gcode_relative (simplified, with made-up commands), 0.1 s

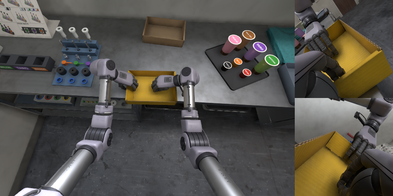R 548 -36 852, 1 36 -93, 0 93 36, 0, tips 16 49 119, 21 58 125, 5 57 124, -12 59 121, -31 60 110. L 544 134 866, 1 -4 -100, -3 100 -4, 40, tips 15 -24 124, 23 -78 125, 5 -79 125, -13 -76 121, -33 -72 109. Base. Head 3 69. Camera 217 3 1563, 36 2 -93, 6 -100 0

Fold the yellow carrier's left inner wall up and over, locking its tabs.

T1 G91 G1 X0.0 Y0.0 Z0.0 A0.0 B0.0 C0.0 S0.3
T1 M100 (thumb) 0.0 -1.4 0.5
T1 M100 (index) 1.0 0.7 0.1
T2 G91 G1 X-0.1 Y0.2 Z-1.7 A0.3 B-0.1 C0.0 S31.3
T2 M100 (middle) 0.0 1.0 0.0
T2 M100 (little) 0.1 1.6 0.1
